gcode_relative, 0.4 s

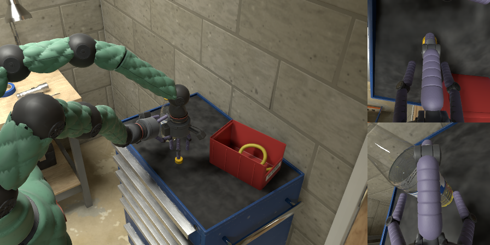R 693 167 92, 94 21 -27, 22 -98 -1, 102. L 655 35 60, 0 0 -100, 61 79 0, 56. Camera 77 -843 986, 45 66 -60, 83 -56 0

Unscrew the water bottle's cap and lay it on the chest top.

T1 G91 G1 X-63.6 Y-14.7 Z25.2 A0.0 B0.0 C0.0 S102.0
T2 G91 G1 X-5.4 Y-16.4 Z58.0
